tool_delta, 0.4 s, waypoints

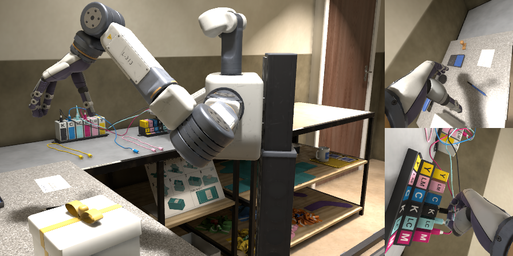R -194 346 1923, -8 24 97, -98 -21 -3, 0, tips 14 39 105, 19 53 108, 7 45 63, -11 43 56, -22 42 51. L -290 144 816, 0 100 0, 99 0 -11, 96, tips 15 12 123, 21 -106 124, 4 -106 125, -13 -107 122, -28 -104 102. Base. Camera 458, 0 22 98, 100 0 0

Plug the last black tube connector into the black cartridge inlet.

R523489509500501499500t506515492i504483489m500500501r500500500l501500500 L501499499500500500500 B500500500
